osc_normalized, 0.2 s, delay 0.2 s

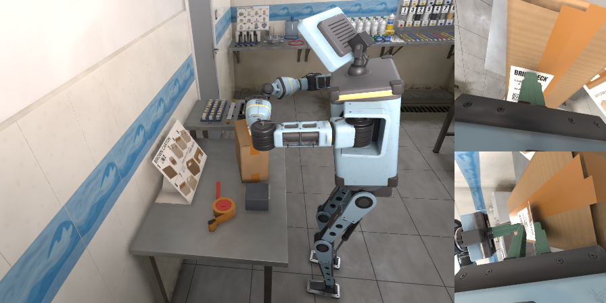R 484 -147 269, 9 86 -50, 20 -50 -84, 16. L 457 -53 258, 13 -31 -94, 91 41 0, 0. Base. Camera 141 1250 1044, 29 -78 -56, -95 -31 -7

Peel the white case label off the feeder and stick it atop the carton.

[-0.018, -0.153, 0.088, 0.000, 0.000, 0.000, 0.70, 0.000, 0.000, 0.000, 0.000, 0.000, 0.000, 0.99, 0.000, 0.000, 0.000]
